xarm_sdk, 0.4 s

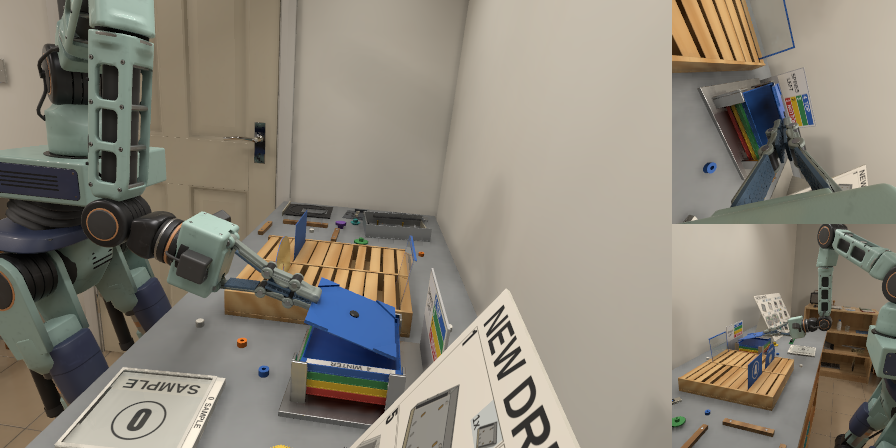R 535 -250 918, 96 1 -29, 29 0 96, 1. Base. Camera 628 -742 1178, -11 95 -29, 99 14 7
arm.set_servo_cartesian([535.3, -250.1, 917.8, 107.0, 0.0, 90.6])
arm.set_gripper_position(5)
base.move(0.0, 0.0, 0.0)

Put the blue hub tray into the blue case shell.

arm.set_servo_cartesian([537.1, -249.2, 911.8, 105.8, -1.1, 90.7])
arm.set_gripper_position(0)
base.move(0.0, -0.1, 0.0)
